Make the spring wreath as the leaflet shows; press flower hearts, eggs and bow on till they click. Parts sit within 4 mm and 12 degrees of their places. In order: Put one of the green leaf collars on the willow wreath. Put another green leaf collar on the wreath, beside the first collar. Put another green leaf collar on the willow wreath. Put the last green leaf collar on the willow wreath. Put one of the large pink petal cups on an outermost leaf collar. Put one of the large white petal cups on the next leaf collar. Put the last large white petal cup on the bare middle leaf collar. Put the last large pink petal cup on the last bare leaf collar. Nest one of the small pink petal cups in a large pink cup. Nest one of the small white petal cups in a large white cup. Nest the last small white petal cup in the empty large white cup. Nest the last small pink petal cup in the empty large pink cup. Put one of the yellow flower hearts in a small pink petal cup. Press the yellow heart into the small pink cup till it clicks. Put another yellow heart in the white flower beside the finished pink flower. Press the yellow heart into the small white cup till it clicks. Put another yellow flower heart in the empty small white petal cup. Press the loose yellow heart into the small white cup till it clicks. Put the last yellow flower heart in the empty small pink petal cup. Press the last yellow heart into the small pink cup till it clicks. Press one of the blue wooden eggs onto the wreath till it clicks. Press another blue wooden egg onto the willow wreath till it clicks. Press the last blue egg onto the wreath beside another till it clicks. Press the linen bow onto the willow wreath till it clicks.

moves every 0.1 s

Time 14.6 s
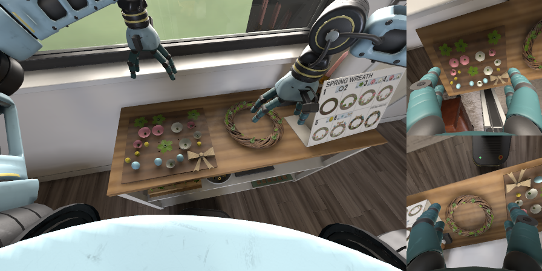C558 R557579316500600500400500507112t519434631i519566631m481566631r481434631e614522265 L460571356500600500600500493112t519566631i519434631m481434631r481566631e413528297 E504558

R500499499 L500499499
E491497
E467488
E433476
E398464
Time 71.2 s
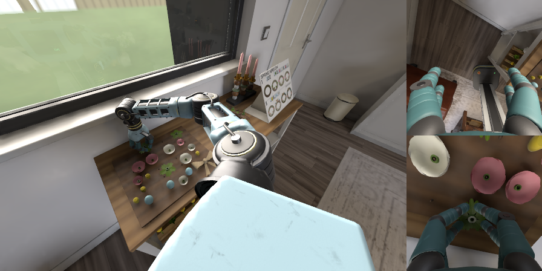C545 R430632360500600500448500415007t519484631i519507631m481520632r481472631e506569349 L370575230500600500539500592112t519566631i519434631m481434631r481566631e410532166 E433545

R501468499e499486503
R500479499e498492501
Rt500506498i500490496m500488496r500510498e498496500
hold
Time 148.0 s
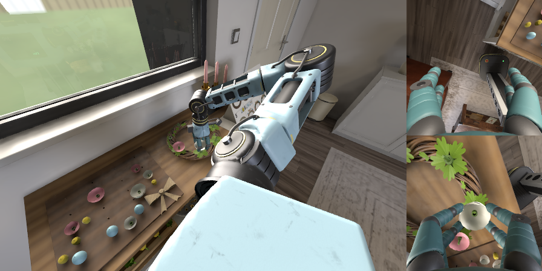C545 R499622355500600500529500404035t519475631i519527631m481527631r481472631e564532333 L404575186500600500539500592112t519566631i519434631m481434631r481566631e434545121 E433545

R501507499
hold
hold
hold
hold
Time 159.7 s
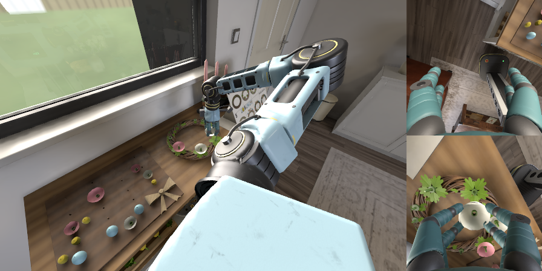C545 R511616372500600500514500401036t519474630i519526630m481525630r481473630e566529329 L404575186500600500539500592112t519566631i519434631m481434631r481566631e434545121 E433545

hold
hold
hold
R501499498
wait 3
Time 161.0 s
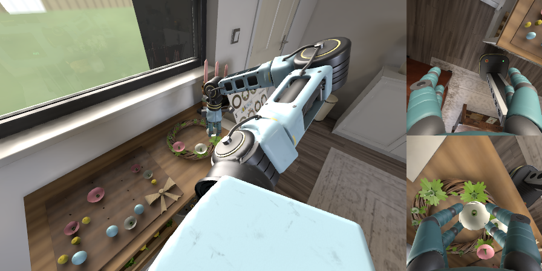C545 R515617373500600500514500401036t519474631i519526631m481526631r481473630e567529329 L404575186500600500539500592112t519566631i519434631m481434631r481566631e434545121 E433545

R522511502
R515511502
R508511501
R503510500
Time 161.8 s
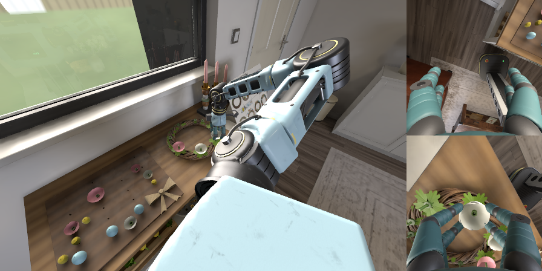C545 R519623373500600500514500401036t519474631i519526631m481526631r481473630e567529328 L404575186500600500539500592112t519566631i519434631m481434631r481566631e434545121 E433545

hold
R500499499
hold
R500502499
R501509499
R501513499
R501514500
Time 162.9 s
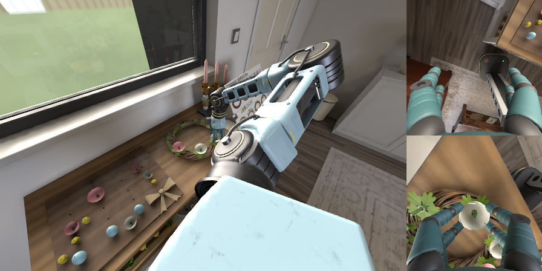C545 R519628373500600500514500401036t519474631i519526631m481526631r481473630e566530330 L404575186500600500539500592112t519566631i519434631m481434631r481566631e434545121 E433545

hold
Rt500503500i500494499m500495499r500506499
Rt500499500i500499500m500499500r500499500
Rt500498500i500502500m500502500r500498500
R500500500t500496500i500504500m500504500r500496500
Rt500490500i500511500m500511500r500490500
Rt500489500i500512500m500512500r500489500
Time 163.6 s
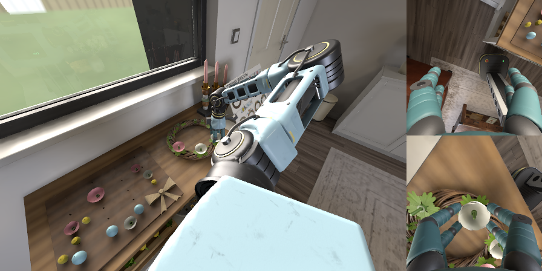C545 R519628373500600500514500401046t519469631i519531631m481531631r481469631e566530330 L404575186500600500539500592112t519566631i519434631m481434631r481566631e433545121 E433545

Ri500509500m500509500r500492500
Rt500497500i500503500m500503500r500497500
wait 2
R501499499
R501498499
R501492499
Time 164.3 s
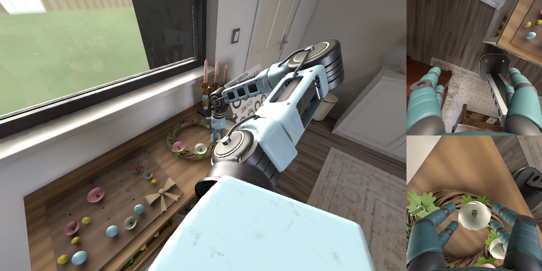C545 R519628373500600500514500401061t519461631i519538631m481538631r481461631e566530330 L404575186500600500539500592112t519566631i519434631m481434631r481566631e433545121 E433545

R501482499e506498493
R497469497
R490456493500502500500
R476454485500504500500
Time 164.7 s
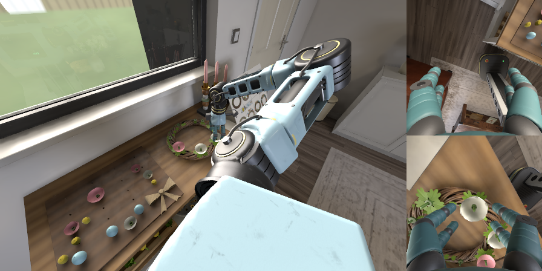C545 R518620373500600500514500401061t519461631i519538631m481538631r481461631e568529327 L404575186500600500539500592112t519566631i519434631m481434631r481566631e433545121 E433545

R461464476500507500500
R448478469499508500500
R441491465499508500500
R438498464499508501500e477517529
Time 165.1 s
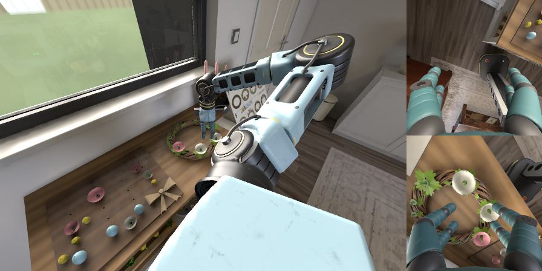C545 R504611365501600500506500400061t519461631i519538631m481538631r481461631e565528330 L404575186500600500539500592112t519566631i519434631m481434631r481566631e433545121 E433545

R437501463500508501500
R437502463500509501500
R437502462500509501500
R437502462500509501500
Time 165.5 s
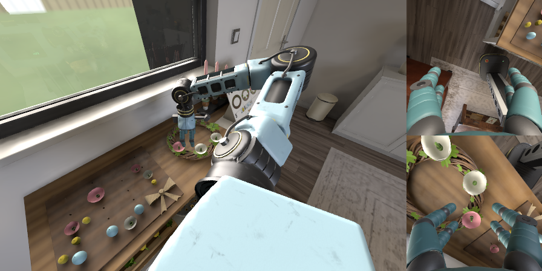C545 R484612354501600500497500400061t519461631i519538631m481538631r481461631e556536340 L404575186500600500539500592112t519566631i519434631m481434631r481566631e434545121 E433545

R437502462500508501500
R437502463500508501500
R437502463499509501500
R437503463500509501500
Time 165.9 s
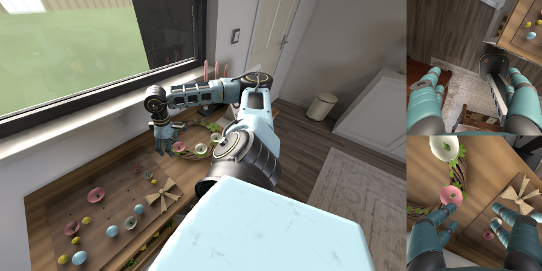C545 R464612342501600500488500401061t519461631i519538631m481538631r481462631e539556350 L404575186500600500539500592112t519566631i519434631m481434631r481566631e434545120 E433545

R437505462500509501500e427559502
R437507462500508501500
R438509462500508501500
R438511462500508501500
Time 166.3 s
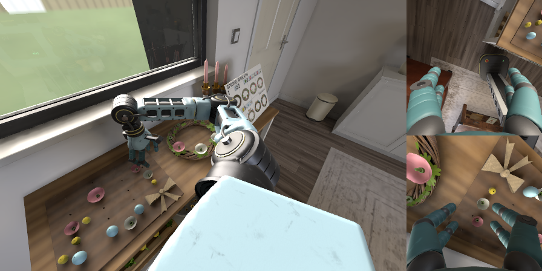C545 R444614331501600499478500402061t519461631i519538631m481538631r481462631e517573350 L404575186500600500539500592112t519566631i519434631m481434631r481566631e434545120 E433545

R439513463501508501500
R439515463501508501500
R439516463501508501500
R439517464501508501500
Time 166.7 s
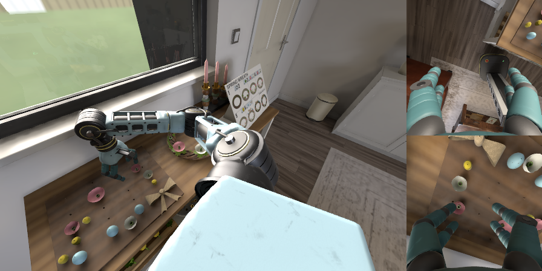C545 R424619319501600500469500405061t519461631i519538631m481538631r481462631e495580342 L405575186500600500539500592112t519566631i519434631m481434631r481566631e434545121 E433545

R439517464501508502500
R443517466501507502500
R449515470500506502500
R459512476500504502500
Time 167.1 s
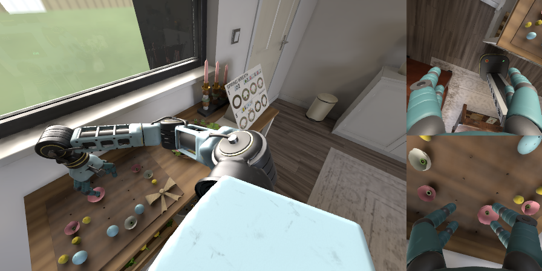C545 R406624308502600500461501408061t519461631i519538631m481538631r481462631e478581330 L405575186500600500539500592112t519566631i519434631m481434631r481566631e434545121 E433545

R469509482500503502500
R480506489
hold
hold
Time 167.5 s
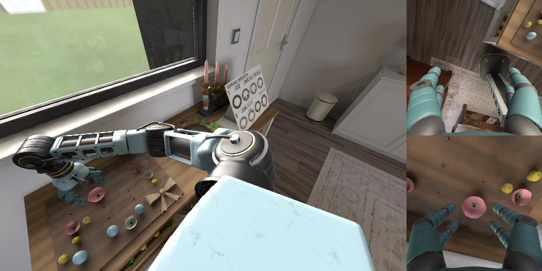C545 R397626303501600500459500409061t519461631i519538631m481538631r481462631e471580323 L405575186500600500539500592112t519566631i519434631m481434631r481566631e435545121 E433545

hold
hold
R501500501
R501501500
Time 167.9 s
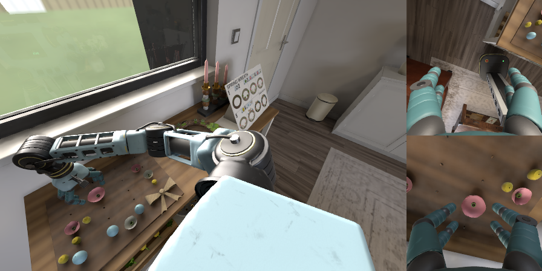C545 R397627303500600500459500409061t519461631i519538631m481538631r481462631e471580323 L405575186500600500539500592112t519566631i519434631m481434631r481566631e434545121 E433545

R501508501
R501515501
R502523501
R502525501
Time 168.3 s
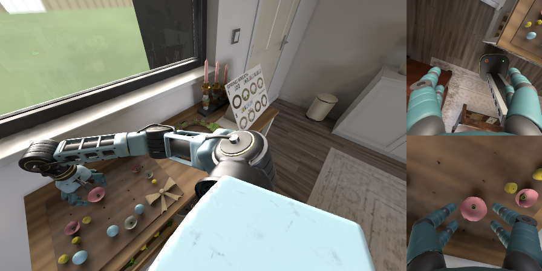C545 R397632304500600500459500409061t519461631i519538631m481538631r481462631e471581322 L405575186500600500539500592112t519566631i519434631m481434631r481566631e434545121 E433545

R502523500
R501517500
R501510500
hold
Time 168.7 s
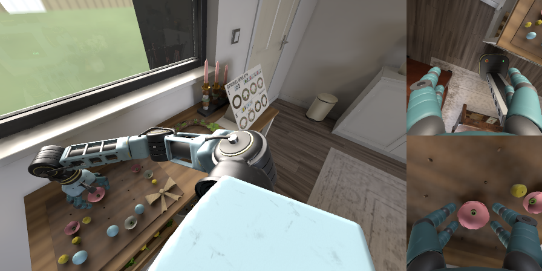C545 R397637304500600500459500409061t519461631i519538631m481538631r481462631e472583321 L405575186500600500539500592112t519566631i519434631m481434631r481566631e434545121 E433545

hold
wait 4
R502500501
R502499502
hold
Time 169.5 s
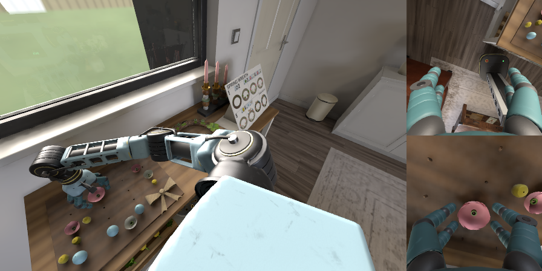C545 R397637304500600500459500409061t519461631i519538631m481538631r481462631e472584321 L405575186500600500539500592112t519566631i519434631m481434631r481566631e434545121 E433545

R502499501
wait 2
Rt500505500i500495500m500495500r500505500
hold
Rt500505500i500495500m500495500r500505500
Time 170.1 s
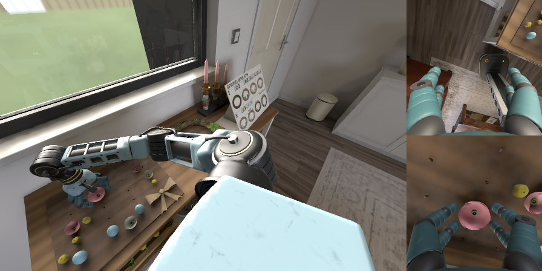C545 R397637304500600500459500409054t519465631i519536631m481535631r481464631e472584321 L405575186500600500539500592112t519566631i519434631m481434631r481566631e434545121 E433545

Rt500505500i500495500m500495500r500505500
Rt500505500i500495500m500495500r500505500
Rt500505500i500495500m500495500r500505500
Rt500505500i500495500m500495500r500505500
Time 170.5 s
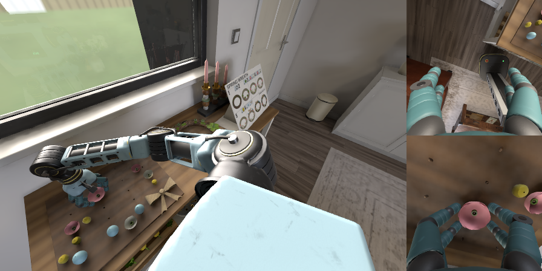C545 R397637304500600500459500409044t519470631i519531631m481530631r481469631e472584321 L405575186500600500539500592112t519566631i519434631m481434631r481566631e434545121 E433545

Rt500505500i500495500m500495500r500505500
Rt500501500i500499500m500499500r500501500
Rt500503499i500494499m500493499r500506499
Rt500506498i500488497m500488497r500511497
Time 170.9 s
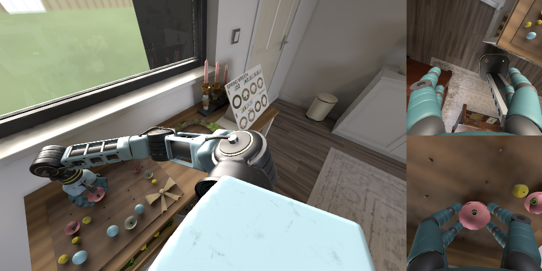C545 R397637304500600500459500409040t519473631i519529631m481528631r481472631e472584321 L405575186500600500539500592112t519566631i519434631m481434631r481566631e434545121 E433545

Rt500508498i500486497m500486497r500513497
R501499500
R501493500
R501486500m500489497
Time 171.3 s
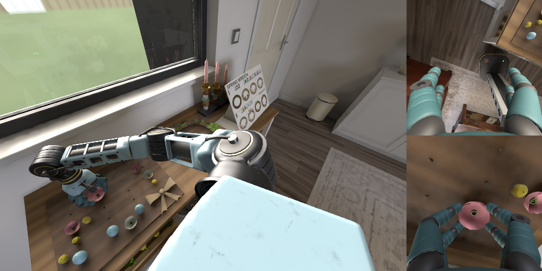C545 R397636304500600500459500409037t519473630i519527631m481526631r481473630e472583321 L405575186500600500539500592112t519566631i519434631m481434631r481566631e434545121 E433545

R501473501i500489497
R502465501
R502464501
R502469501
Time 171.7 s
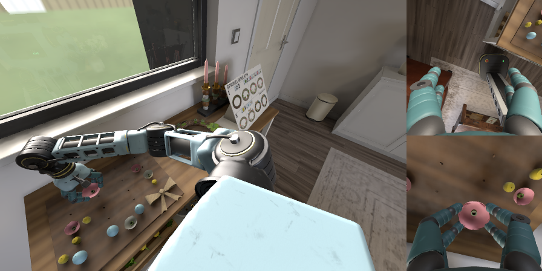C545 R397626304500600500459500409037t519473630i519526631m481526631r481473630e471580323 L405575186500600500539500592112t519566631i519434631m481434631r481566631e434545121 E433545

R501480500
R501489500
hold
hold
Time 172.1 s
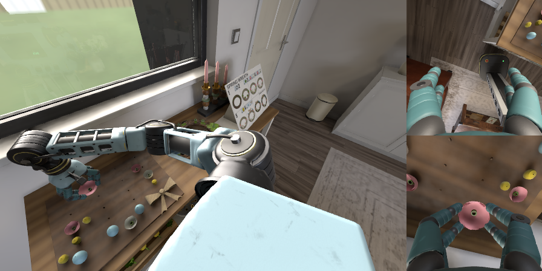C545 R397623304500600500459500409037t519473630i519526631m481526631r481473630e471578323 L405575186500600500539500592112t519566631i519434631m481434631r481566631e434545121 E433545

hold
R510497508
R520495517
R534492530500499500500
R545490540
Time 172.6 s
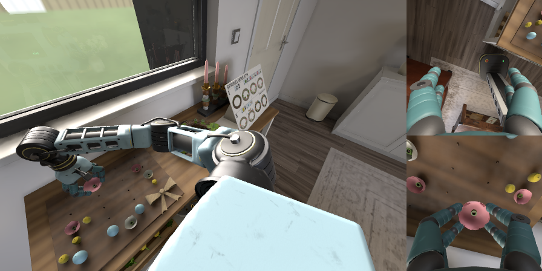C545 R402622308500600500459500409037t519473630i519526631m481526631r481473630e475579328 L405575186500600500539500592112t519566631i519434631m481434631r481566631e435545121 E433545

R553488546
R557488550500499499500e553492541
R559489550e558487539
R559490551500498499500
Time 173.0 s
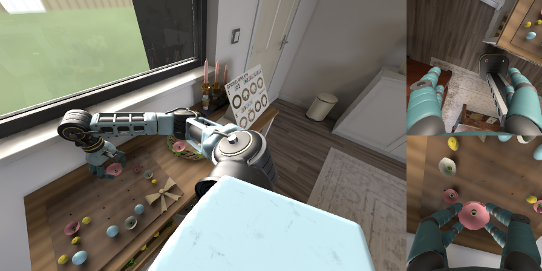C545 R418618322499600500460500408037t519473630i519526631m481526631r481473630e491578341 L405575186500600500539500592112t519566631i519434631m481434631r481566631e434545120 E433545

R560493550
R559495551
R560498551
R559499551500499499500
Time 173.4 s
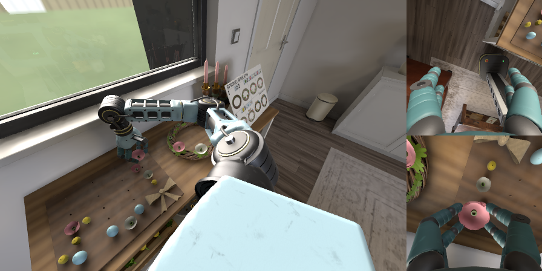C545 R436617338499600500461500408037t519473630i519526631m481526631r481473630e512573349 L405575186500600500539500592112t519566631i519434631m481434631r481566631e434545120 E433545

R559499551
R559499551500499499500
R559498550500499499500
R559499550
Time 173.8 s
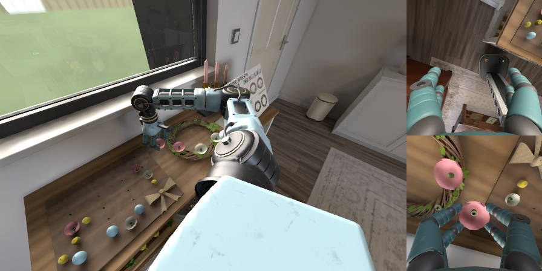C545 R454617354499600500462500407037t519473630i519526631m481526631r481473630e531563351 L404575186500600500539500592112t519566631i519434631m481434631r481566631e434545120 E433545

R559498550500498499500
R558499550
R558498550
R558499550501499500500
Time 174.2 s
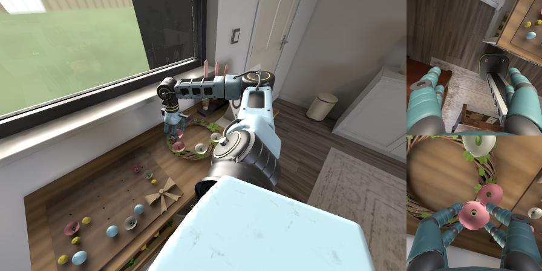C545 R472617370500600499464499407037t519473630i519526631m481526631r481473630e545550348 L404575186500600500539500592112t519566631i519434631m481434631r481566631e434545120 E433545

R559499550
R559499550501499500500
R559498550
R558498549
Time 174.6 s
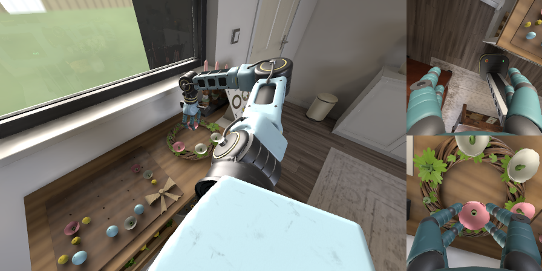C545 R491617386500600500465499406037t519473630i519526631m481526631r481473630e551542344 L404575186500600500539500592112t519566631i519434631m481434631r481566631e434545120 E433545

R553498545500499499500
R547499540
R537499531
R527499522
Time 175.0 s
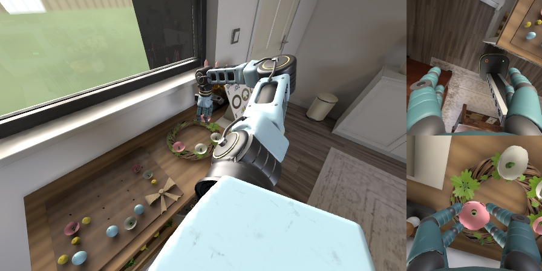C545 R506617400500600499466499406037t519473630i519526631m481526631r481473630e553540343 L404575186500600500539500592112t519566631i519434631m481434631r481566631e434545120 E433545

R516499512501500500500
hold
hold
hold
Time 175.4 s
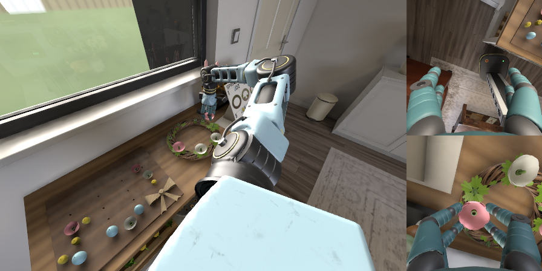C545 R510616403500600500466499406037t519473630i519526631m481526631r481473630e553541343 L404575186500600500539500592112t519566631i519434631m481434631r481566631e434545120 E433545

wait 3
R500499498
Rt499507498i501489497m501490497r501511497
hold
hold
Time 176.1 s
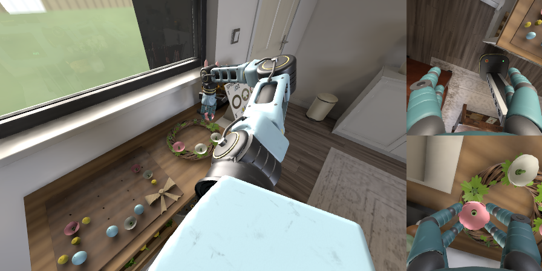C545 R510616403500600500466500406037t519474630i519527631m481526630r481473630e553540343 L404575186500600500539500592112t519566631i519434631m481434631r481566631e434545120 E433545

R509502495
R518504492
R522508490
R520510491
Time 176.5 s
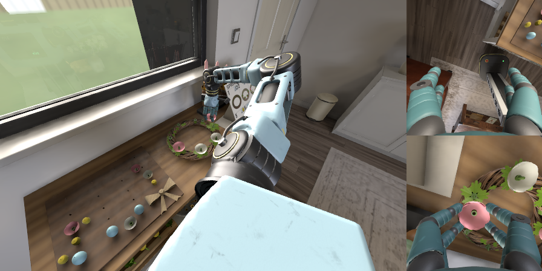C545 R514618401500600500466500406037t519474630i519527631m481526630r481474630e555538341 L404575186500600500539500592112t519566631i519434631m481434631r481566631e434545120 E433545

R513511494
R507511497
R503511498
R501510499
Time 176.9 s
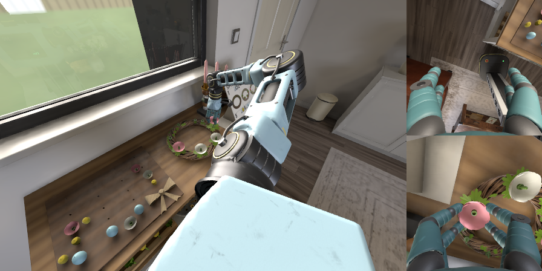C545 R517622400500600500466500406037t519474630i519527631m481526630r481474630e555538341 L404575186500600500539500592112t519566631i519434631m481434631r481566631e434545120 E433545

hold
Rt499507499i501489498m501489498r501510498
Ri501489498m501489498r501510498
Ri501489498m501490498r501511498
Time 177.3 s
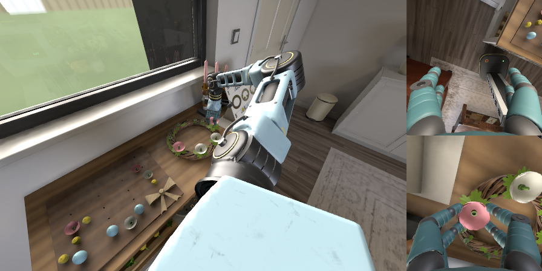C545 R517622401500600500466500406037t519473630i519526630m481526630r481474630e555538342 L404575187500600500539500592112t519566631i519434631m481434631r481566631e434545121 E433545

hold
hold
R501502499
R501501499
R502500499
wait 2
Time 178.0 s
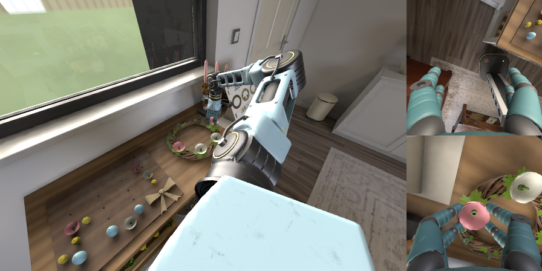C545 R517622400500600500466500406037t519474630i519527631m481526630r481474630e555538341 L404575186500600500539500592112t519566631i519434631m481434631r481566631e434545121 E433545

R502501500
R500500501
hold
R498499500i501488497m501489497r501510497
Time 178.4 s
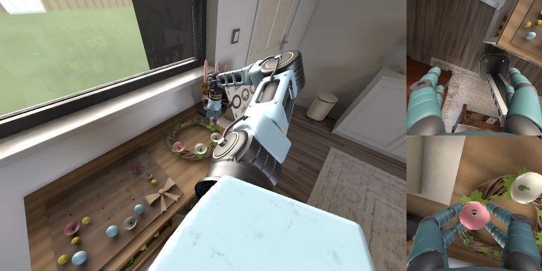C545 R517622401500600500466500406037t519474630i519527631m481527631r481474631e555538341 L404575186500600500539500592112t519566631i519434631m481434631r481566631e433545121 E433545

R498500499
R499500497
hold
R501499497
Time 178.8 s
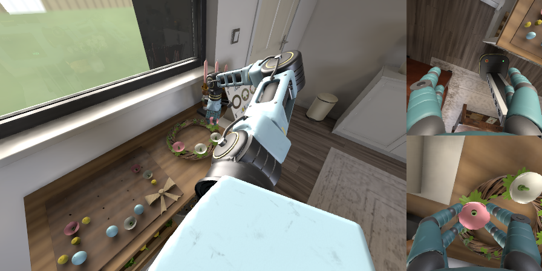C545 R516623400500600500466500406037t519474630i519527631m481526630r481473630e555538341 L404575186500600500539500592112t519566631i519434631m481434631r481566631e433545120 E433545

R502499497
R502499498
R502499499
hold
R500500500
R500501500
